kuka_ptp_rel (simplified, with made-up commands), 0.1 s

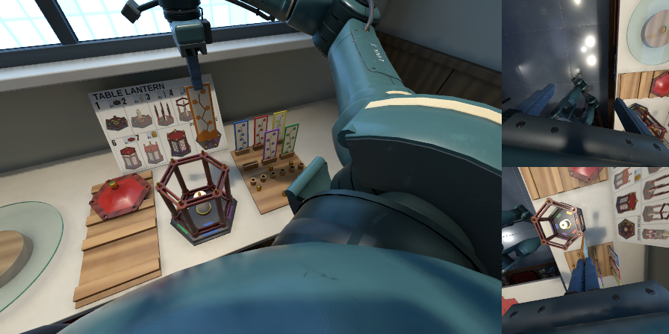R joints 107 56 -86 93 -79 108 -24, 463 -315 1166, 0 -1 -100, 89 -45 0, 3. L joints 146 77 -111 122 -61 112 -87, 299 332 1200, -1 0 -100, 70 -71 0, 110. Torso joints 445. Base. Head -49 48. Camera 81 -60 1372, 44 -51 -74, -76 -66 0

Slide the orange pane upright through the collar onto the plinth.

R: PTP_REL {A1 -0.35, A2 -2.50, A3 0.21, A4 -0.48, A5 0.30, A6 -0.52, A7 2.03}
R: GRIP(0.0)
L: PTP_REL {A1 -0.06, A2 0.02, A3 -0.05, A4 0.13, A5 -0.07, A6 -0.11, A7 0.06}
SET_torso({t1 1.1})
